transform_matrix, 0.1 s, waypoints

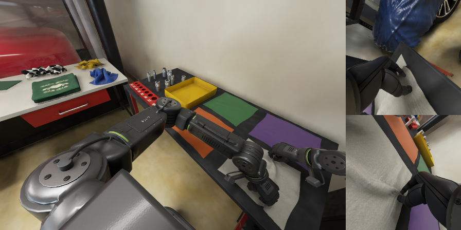R 581 -174 12, 25 -8 -97, 31 95 0, 0, tips 13 33 103, 14 46 104, 6 38 53, -9 36 47, -18 35 43. L 381 -134 13, 25 -7 -97, 30 95 1, 15, tips 12 -19 104, 13 -57 105, 6 -37 62, -9 -33 55, -18 -33 50. Base. Head 36 44. Camera 119 48 510, 58 43 -69, 59 -81 0
right matrix: -0.917 0.315 0.247 0.581 0.305 0.949 -0.078 -0.174 -0.258 0.004 -0.966 0.012; gripper: 0.000; thumb: 0.013 0.033 0.103; index: 0.014 0.046 0.104; middle: 0.006 0.038 0.053; ring: -0.009 0.036 0.047; little: -0.018 0.035 0.043
left matrix: -0.920 0.302 0.248 0.381 0.295 0.953 -0.068 -0.134 -0.257 0.010 -0.966 0.013; gripper: 0.015; thumb: 0.012 -0.019 0.104; index: 0.013 -0.057 0.105; middle: 0.006 -0.037 0.062; ring: -0.009 -0.033 0.055; little: -0.018 -0.033 0.050
base: 0.000 0.000 0.000
head: 0.631 0.762

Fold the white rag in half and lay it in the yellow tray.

right matrix: -0.918 0.311 0.248 0.581 0.303 0.950 -0.070 -0.174 -0.258 0.010 -0.966 0.010; thumb: 0.014 0.043 0.100; index: 0.016 0.036 0.100; middle: 0.005 0.037 0.054; ring: -0.009 0.036 0.048; little: -0.018 0.034 0.044
left matrix: -0.920 0.304 0.247 0.378 0.296 0.953 -0.068 -0.144 -0.256 0.011 -0.967 0.011; gripper: 0.021; thumb: 0.013 -0.019 0.104; index: 0.012 -0.067 0.106; little: -0.018 -0.032 0.049
base: 0.000 0.001 0.001
